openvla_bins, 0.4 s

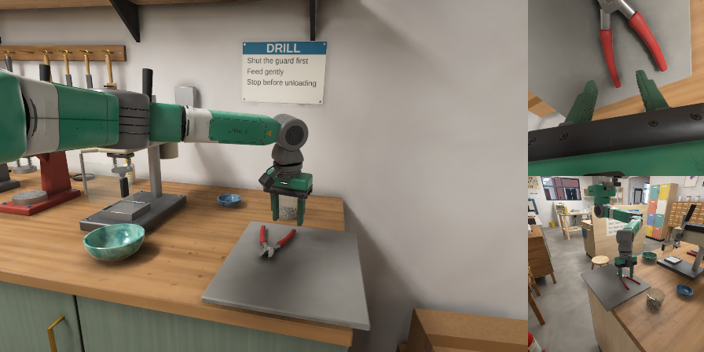R 61 106 780, 3 92 38, -91 -13 40, 55. Camera 1239, 3 -96 -26

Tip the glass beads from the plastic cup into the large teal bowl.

133 107 157 175 108 105 255
